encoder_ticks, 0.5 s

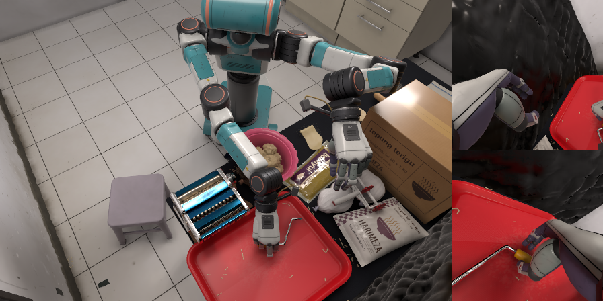R joints 112 -22 -87 21 60 -52 45, 823 204 30, 6 10 -99, 99 15 7, 32, tips 15 25 122, 24 72 123, 6 71 122, -8 31 78, -18 32 70. L joints 139 56 -82 95 59 -78 51, 747 314 344, 36 8 -93, -90 -21 -37, 35, tips 15 -23 122, 24 -72 123, 6 -73 123, -8 -32 78, -18 -32 71. Torso joints 20. Camera 1139 115 976, -55 -10 -83, -18 98 0
3318,1798,1057,2291,2728,1456,2563,32,15,25,122,24,72,123,6,71,122,-8,31,78,-18,32,70,3630,2686,1115,3129,2721,1163,2628,35,15,-23,122,24,-72,123,6,-73,123,-8,-32,78,-18,-32,71,20

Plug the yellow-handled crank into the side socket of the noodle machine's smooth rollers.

3303,1786,1058,2265,2722,1473,2553,35,15,23,122,24,72,123,6,73,123,-8,31,78,-18,32,71,3629,2686,1115,3128,2721,1164,2627,35,15,-22,122,24,-72,123,6,-73,123,-8,-31,77,-18,-32,70,20
